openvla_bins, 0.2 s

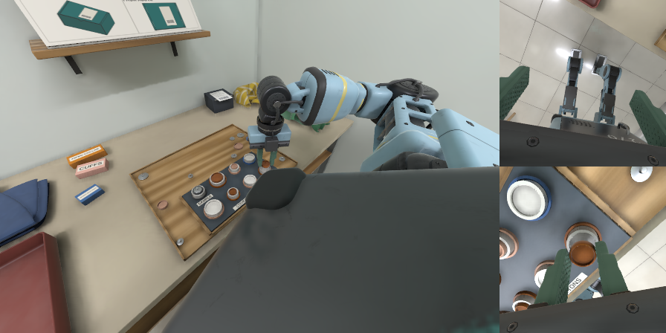R 51 -16 532, -1 70 71, 99 -9 10, 28. L -240 138 23, 0 70 71, 51 -61 61, 110. Base. Head -60 45. Camera 434, 0 -70 -71

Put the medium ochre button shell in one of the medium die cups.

128 130 131 128 128 128 59 128 128 128 128 128 128 255 128 128 128 128 128
